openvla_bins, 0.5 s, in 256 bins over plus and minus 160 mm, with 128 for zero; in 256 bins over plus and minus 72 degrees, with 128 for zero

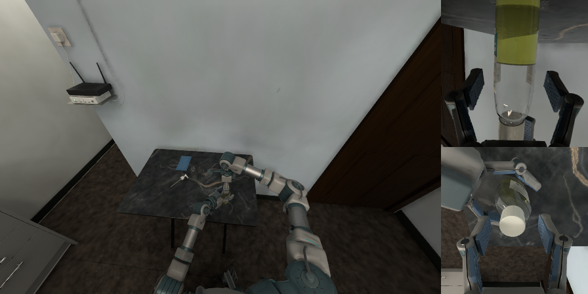R 34 228 861, 0 75 66, 7 -66 75, 62. L 38 280 914, 62 -18 76, -74 -44 50, 78. Base. Head -23 42. Camera 1661, 0 -74 -67

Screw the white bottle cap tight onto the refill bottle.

128 116 116 129 128 128 165 114 136 114 128 128 128 208 128 128 128 128 128
